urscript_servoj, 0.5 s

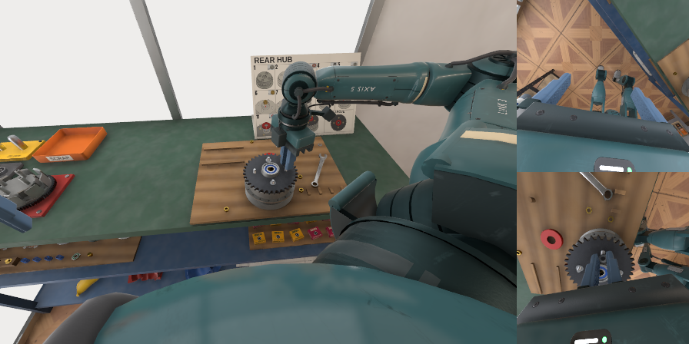R joints 115 82 -116 127 -88 87 -35, 340 -339 126, 0 0 -100, -98 18 0, 14. L joints 106 48 -82 116 -71 103 -109, 377 177 261, 0 0 -100, 0 -100 0, 110. Torso joints 406. Base. Head -38 47. Camera 92 -49 484, 54 -42 -73, -61 -79 0
servoj([2.0141, 1.4248, -2.0314, 2.2103, -1.5349, 1.5157, -0.6191]) # right
rq_move(223) # right
servoj([1.8462, 0.8327, -1.4227, 2.0165, -1.2444, 1.8014, -1.9040]) # left
rq_move(0) # left
set_torso([0.406])
set_base([0.000, 0.000, 0.0000])
set_head([-0.6620, 0.8136])

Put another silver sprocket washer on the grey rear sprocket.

servoj([2.0080, 1.4361, -2.0340, 2.2092, -1.5434, 1.5123, -0.6303]) # right
rq_move(255) # right
set_head([-0.6593, 0.8132])
